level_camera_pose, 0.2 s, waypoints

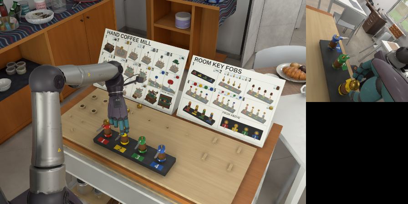R -132 836 910, 0 100 0, 18 0 -98, 30, tips 14 24 125, 24 68 125, 6 70 125, -10 41 59, -22 41 53. Base. Camera 1783, -1 61 79, 100 1 0
R467709477500600500518500402030t500500500i500500500m500500500r500500500l500500500 B500500500

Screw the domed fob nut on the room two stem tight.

R467709477500600500574500432030t501501499m500499500r500500503l501500502
